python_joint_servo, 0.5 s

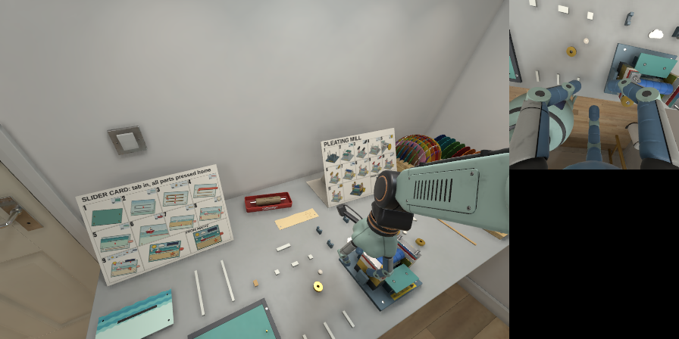R joints 18 -6 128 3 48 72, 294 -99 170, 0 -1 -100, -3 -100 1, 46, tips 0 -31 147, 27 15 146, -27 16 146. Torso joints 227. Base. Camera 62 201 668, 79 -8 -60, -10 -100 0
arm.servo_j([0.316, -0.109, 2.239, 0.061, 0.844, 1.250])
arm.gripper.move(0.046)
arm.move_thumb(0.000, -0.031, 0.147)
arm.move_index(0.027, 0.015, 0.146)
arm.move_middle(-0.027, 0.016, 0.146)
torso.move(0.227)
base.move(0.000, 0.000, 0.000)

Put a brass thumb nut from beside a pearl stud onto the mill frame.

arm.servo_j([0.097, -0.086, 2.291, 0.023, 0.760, 0.474])
arm.move_thumb(0.000, -0.031, 0.146)
arm.move_index(0.027, 0.015, 0.147)
